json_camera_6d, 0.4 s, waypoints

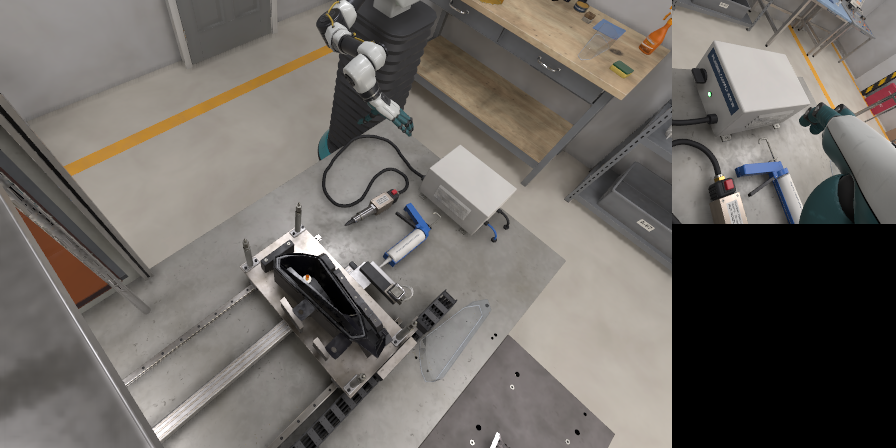R 159 -316 1206, -5 60 80, 99 16 -6, 96, tips 15 -36 106, 21 129 107, 4 131 108, -13 131 105, -30 123 86. Base. Camera 1182, 11 -50 -86
{"arm": {"position": [0.159, -0.316, 1.206], "rotation": [0.163, -0.782, 0.602, 0.985, 0.163, -0.056], "gripper": 0.096, "thumb": [0.015, -0.036, 0.106], "index": [0.021, 0.129, 0.107], "middle": [0.004, 0.131, 0.108], "ring": [-0.013, 0.131, 0.105], "little": [-0.030, 0.123, 0.086]}, "base": [0.000, 0.000, 0.000]}

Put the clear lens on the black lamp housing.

{"arm": {"position": [0.159, -0.316, 1.206], "rotation": [0.163, -0.782, 0.602, 0.985, 0.163, -0.056], "gripper": 0.096, "thumb": [0.015, -0.036, 0.107], "index": [0.021, 0.129, 0.107], "middle": [0.004, 0.131, 0.108], "ring": [-0.013, 0.131, 0.104], "little": [-0.030, 0.125, 0.083]}, "base": [0.007, 0.019, -0.013]}
